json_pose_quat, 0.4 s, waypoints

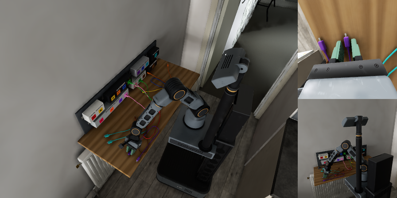R 370 384 919, 8 39 -92, 98 -21 0, 24. Base. Camera 35 859 2099, 26 -59 -76, -92 -40 0
{"arm": {"position": [0.370, 0.384, 0.919], "rotation": [0.129, -0.762, -0.615, -0.156], "gripper": 0.024}, "base": [0.000, 0.000, 0.000]}

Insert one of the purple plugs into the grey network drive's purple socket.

{"arm": {"position": [0.369, 0.384, 0.918], "gripper": 0.000}}
